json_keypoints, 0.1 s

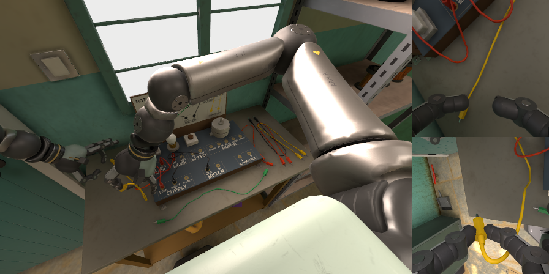R 390 94 237, 5 54 -84, -5 -84 -54, 5, tips 0 -12 144, 23 78 145, 0 10 146, -23 78 145. L 573 198 121, 6 -46 -89, -69 62 -36, 22, tips 0 21 129, 23 -103 129, 0 -19 131, -23 -103 129. Base. Head -24 49. Camera 127 -30 661, 60 -27 -76, -41 -91 0
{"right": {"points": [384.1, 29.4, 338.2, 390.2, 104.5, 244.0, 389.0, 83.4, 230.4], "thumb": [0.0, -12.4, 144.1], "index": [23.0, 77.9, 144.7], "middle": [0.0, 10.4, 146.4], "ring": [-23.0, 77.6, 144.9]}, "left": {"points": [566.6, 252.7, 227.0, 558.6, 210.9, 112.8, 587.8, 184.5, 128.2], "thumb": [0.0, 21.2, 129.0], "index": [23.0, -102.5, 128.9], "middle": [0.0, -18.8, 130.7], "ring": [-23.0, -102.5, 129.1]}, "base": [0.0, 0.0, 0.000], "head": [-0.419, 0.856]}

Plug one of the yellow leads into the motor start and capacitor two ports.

{"right": {"points": [384.1, 29.4, 338.3, 390.0, 102.4, 242.7, 389.1, 85.6, 231.9], "thumb": [0.0, 14.5, 128.3], "index": [23.0, 78.3, 144.8], "middle": [0.0, -30.6, 117.7]}, "left": {"points": [602.0, 245.2, 215.0, 598.4, 218.3, 96.2, 624.3, 187.2, 110.1], "thumb": [0.0, 21.3, 129.0], "index": [23.0, -102.2, 129.2], "middle": [0.0, -18.9, 130.6], "ring": [-23.0, -102.8, 128.8]}, "base": [0.0, -0.1, 0.000]}
